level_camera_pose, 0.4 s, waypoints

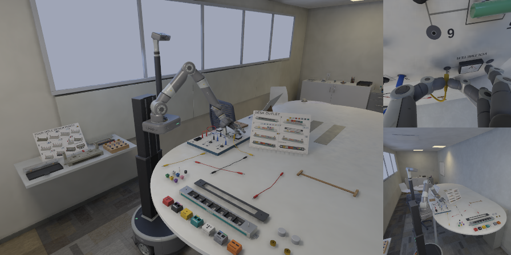R 331 738 1751, 48 79 -39, 78 -17 60, 4, tips 0 -16 159, 30 94 176, 0 11 161, -30 94 176. Base. Camera 798, -1 35 94, 100 2 0
R583685688548579461578483560004t500500500i500500500m500500500r500500500 B500500500

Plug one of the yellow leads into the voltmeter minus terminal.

R583685688548579461578483560000t500508495m500488493
